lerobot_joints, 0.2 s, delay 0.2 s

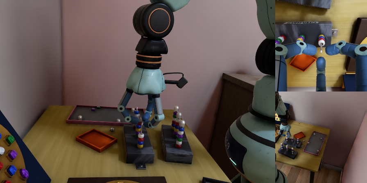R joints -19 16 124 -6 33 -47, 354 127 921, 0 -1 -100, 32 95 -1, 19, tips 0 -18 133, 15 9 133, -15 8 133. Torso joints 271. Base. Camera 344 601 1150, 6 -95 -29, -99 -9 9
{"j1.pos": -19.3, "j2.pos": 16.1, "j3.pos": 123.8, "j4.pos": -5.7, "j5.pos": 33.0, "j6.pos": -47.2, "grip.pos": 13, "thumb_x.pos": 0.0, "thumb_y.pos": -17.7, "thumb_z.pos": 132.6, "index_x.pos": 15.3, "index_y.pos": 8.7, "index_z.pos": 132.6, "middle_x.pos": -15.2, "middle_y.pos": 8.5, "middle_z.pos": 132.8, "t1.pos": 271.5, "forward.pos": 0.0, "left.pos": 0.0, "turn_left.pos": 0.0}

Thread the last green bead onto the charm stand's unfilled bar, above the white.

{"j1.pos": -12.2, "j2.pos": 14.5, "j3.pos": 119.7, "j4.pos": -3.5, "j5.pos": 38.0, "j6.pos": -48.3, "grip.pos": 14, "thumb_x.pos": 0.0, "thumb_y.pos": -17.3, "thumb_z.pos": 132.7, "index_x.pos": 15.3, "index_y.pos": 8.9, "index_z.pos": 132.6, "middle_x.pos": -14.8, "middle_y.pos": 8.3, "middle_z.pos": 132.8, "t1.pos": 271.5, "forward.pos": -0.2, "left.pos": 0.2, "turn_left.pos": 0.0}
